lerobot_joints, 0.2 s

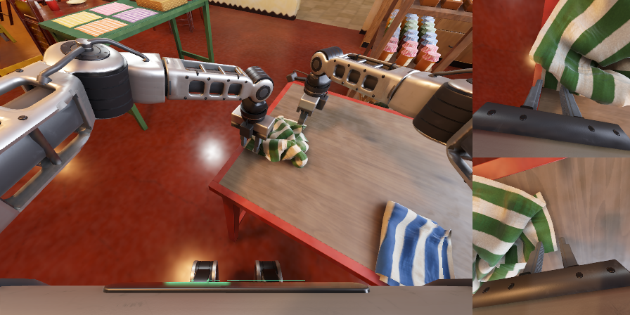R joints 76 27 -87 51 82 -80 -34, 583 -235 822, 0 0 -100, 85 -52 0, 30. L joints 86 -1 -107 66 93 -73 35, 473 -44 824, 0 0 -100, -52 -85 0, 35. Torso joints 392. Base. Head 0 54. Camera 113 0 1255, 58 0 -81, 0 -100 0
{"right_j1.pos": 76.5, "right_j2.pos": 26.6, "right_j3.pos": -86.8, "right_j4.pos": 51.4, "right_j5.pos": 82.3, "right_j6.pos": -80.1, "right_j7.pos": -33.5, "right_grip.pos": 28, "left_j1.pos": 85.5, "left_j2.pos": -0.6, "left_j3.pos": -106.9, "left_j4.pos": 65.8, "left_j5.pos": 92.8, "left_j6.pos": -73.0, "left_j7.pos": 35.2, "left_grip.pos": 32, "t1.pos": 392.0, "forward.pos": 0.0, "left.pos": 0.0, "turn_left.pos": 0.0, "pan.pos": 0.0, "tilt.pos": 54.3}

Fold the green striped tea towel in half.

{"right_j1.pos": 76.2, "right_j2.pos": 27.5, "right_j3.pos": -86.9, "right_j4.pos": 53.7, "right_j5.pos": 82.0, "right_j6.pos": -79.9, "right_j7.pos": -32.1, "right_grip.pos": 28, "left_j1.pos": 84.9, "left_j2.pos": -1.3, "left_j3.pos": -107.0, "left_j4.pos": 64.4, "left_j5.pos": 92.7, "left_j6.pos": -72.8, "left_j7.pos": 34.6, "left_grip.pos": 32, "t1.pos": 392.0, "forward.pos": 0.0, "left.pos": 0.0, "turn_left.pos": 0.0, "pan.pos": 0.0, "tilt.pos": 54.2}
